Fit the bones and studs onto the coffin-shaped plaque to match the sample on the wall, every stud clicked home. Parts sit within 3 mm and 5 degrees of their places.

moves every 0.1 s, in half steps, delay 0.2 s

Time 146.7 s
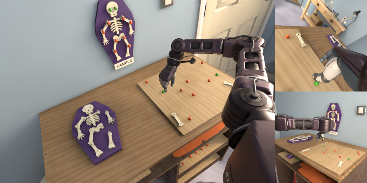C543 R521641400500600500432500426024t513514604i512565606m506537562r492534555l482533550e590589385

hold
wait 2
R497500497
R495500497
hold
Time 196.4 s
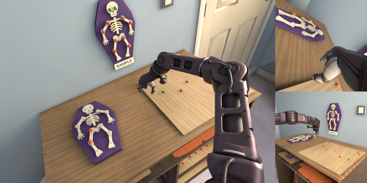C543 R495638395500600500403500524026t512513604i513565605m505537562r492534555l483532550e553580337

R535518518499510498500
R513510507
hold
R497500497
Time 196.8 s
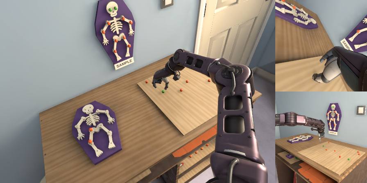C543 R510641403500600500407500537026t512513604i513565605m505537562r492534555l482532550e555582336

hold
hold
hold
hold
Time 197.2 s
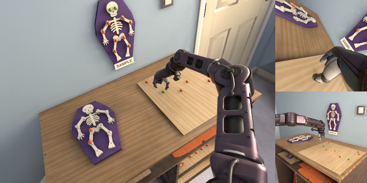C543 R510642403500600500407500538026t512513604i513565605m505537562r492534555l483532550e555583336

hold
R495498497
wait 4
B497496500
B492488500
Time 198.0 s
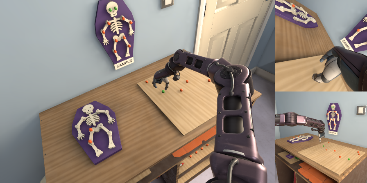C543 R510642403500600500407500538026t512513604i513565605m505537562r492534555l483532550e555583336

B486479500
R503502501 B480471500
B475464500
B470457500
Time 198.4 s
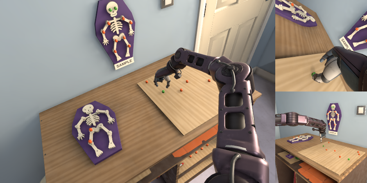C543 R513641407501600500407500538026t512513604i513565605m505537562r492534555l483532550e558583340

B467452500
B464448500
B462445500
B461444500
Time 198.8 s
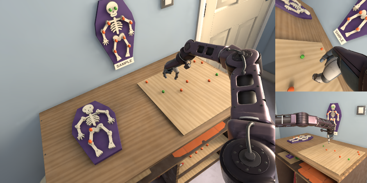C543 R527642423500600500407500538026t512513604i513565605m505537562r492534555l482532550e572583356

B461444500
B462446500
B464448500
B466452500
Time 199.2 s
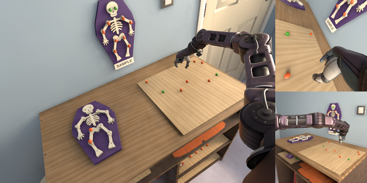C543 R546642445500600500407500538026t512513604i513565605m505537562r492534555l482532550e591583378

B470457500
B475464500
B480471500
B486479500
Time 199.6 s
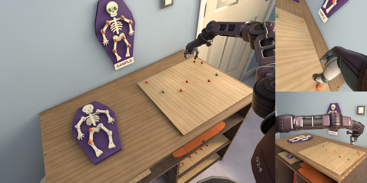C543 R565642466500600500407500538026t512513604i513565605m505537562r492534555l482532550e611582400

B491487500
hold
hold
hold
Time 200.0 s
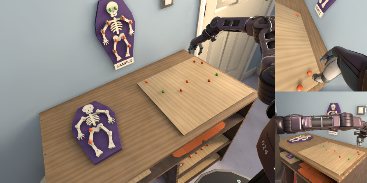C543 R571642473500600500407500538026t512513604i513565605m505537562r492534555l482532550e616582406

hold
hold
hold
hold
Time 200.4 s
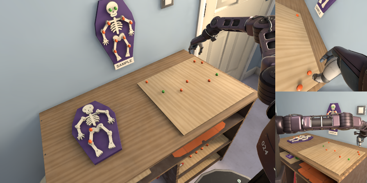C543 R570641473500600500407500538026t512513604i513565605m505537562r492534555l483532550e616582406

R499510496t500502500i500497500
R501524497t500505500i500495500
R501544497i500495500
R503556497t500505500i500494500
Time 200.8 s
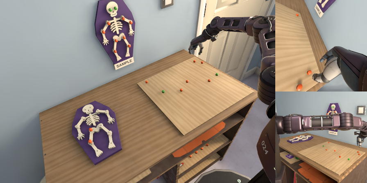C543 R571642473500600500407500538025t512513604i513565606m505537562r492534555l482532550e616583406

R501552497t500504500i500494500
R501540497t500504500i500494500
R499522496t500504500i500494500e496522499
R499510496t500504500i500494500
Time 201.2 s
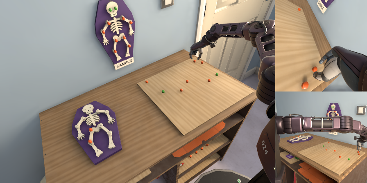C543 R571652473500600500407500538016t512519604i513558606m505537562r492534555l482532550e614587407

Rt500505500i500494500
Ri501494500
Rt500505500i501494500
Rt500501500
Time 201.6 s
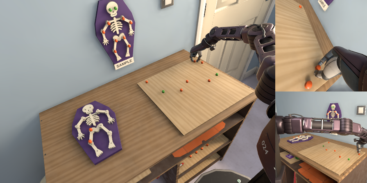C543 R571655473500600500407500538008t513523605i513551606m505537562r492534555l482532550e614590407

Rt501504499i501495498r500500499
Rm500500498r500500498l500501499
Rt501508498i501494498l500500498
Rt500507499m500500497r500500498
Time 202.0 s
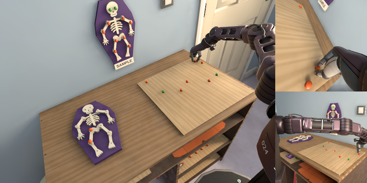C543 R571655473500600500407500538006t512524605i514547606m505537562r492534555l483532550e614590407

hold
hold
hold
R499484496t501506499r500501499l500501499
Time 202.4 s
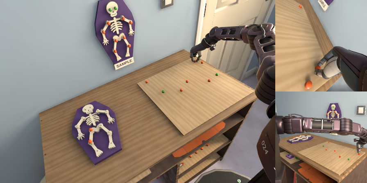C543 R571655473500600500407500538005t512525605i514548606m505537559r492534553l482533548e614590407

R497466497t502505499i500495499
R493442492
R481426485500496500500
R451426463500484500500r500500501l500500501
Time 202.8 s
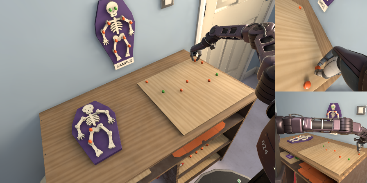C543 R571653473500600500407500538005t512525605i514548606m505537559r492535552l482533547e615589407

R414438441500474500500m500500501
R390462423500468500500
R379484416500468500500
R379498414500470500500t500505499
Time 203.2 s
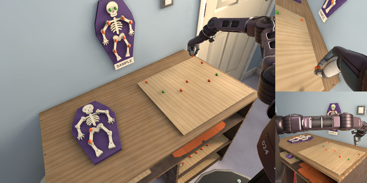C543 R563639467500600500404500529005t513525605i513548607m505537559r492535553l482533548e617582406

R379500414498472501500
R378498412499474503500
R381498414499478503500
R381500414500482500500
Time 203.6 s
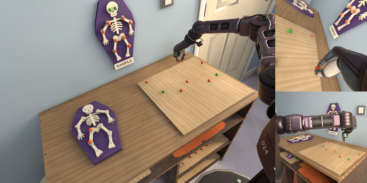C543 R539637451501600500400501509005t513525605i513548607m505537559r492535553l482533548e611581408

R381500414500484500500
R378500412500488500500
R379498414501490502500
R379500414
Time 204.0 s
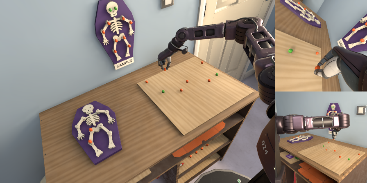C543 R516637435501600500400501496005t513525605i513548607m505537559r492535553l482533548e599584411

R381500414
R381498414500502500500
R381498416500504500500
R381498416501506502500
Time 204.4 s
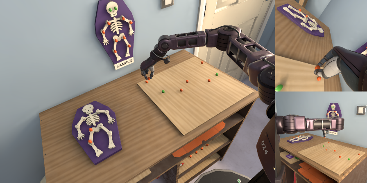C543 R492638418500600500400500491005t513525605i513548607m505537559r492535553l482533548e580591412

R381498414501510502500
R383500413501514502500e386512450
R383502415503516501500e384506438
R381504416503520501500e384504423
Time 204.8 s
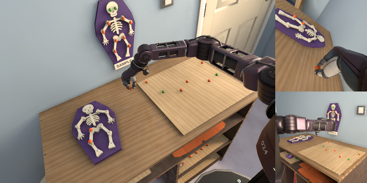C543 R465637400500600499400500496005t513525605i513548607m505537559r492535553l482533548e552597404

R389514419501522502500e392506414
R415530436501518502500
R446544460503512501500
R476536482
